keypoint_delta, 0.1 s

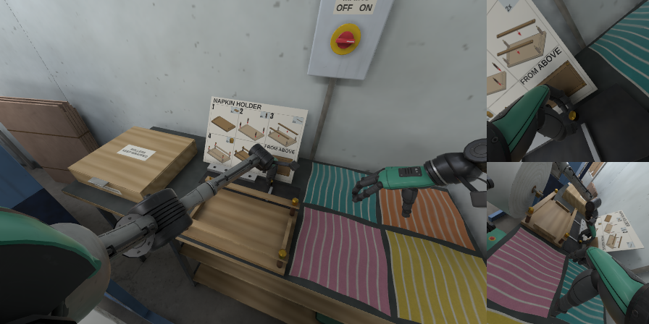R 359 432 323, 0 100 1, -89 0 46, 96, tips 15 -12 123, 21 106 124, 4 106 125, -13 107 122, -28 104 102. L 100 567 560, 0 100 0, -35 1 -94, 27, tips 15 -26 125, 24 -68 125, 6 -67 125, -10 -40 66, -21 -39 60. Base. Head 22 38. Camera 601, -1 65 76, 100 2 0

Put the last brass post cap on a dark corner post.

R500500500t500500500i500500500m500500500r500500500 L500500500496501507505501493t500500500m500500500l499500500 B500500500 E501499
